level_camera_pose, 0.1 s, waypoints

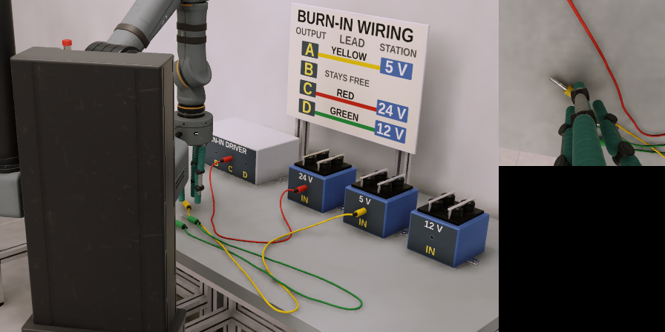R -121 677 1627, 0 100 -1, 96 1 28, 30. Base. Camera 714, 1 35 94, 100 -3 0
R470669657500600499596501528030 B500500500

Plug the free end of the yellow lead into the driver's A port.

R469675656500600499596500528030
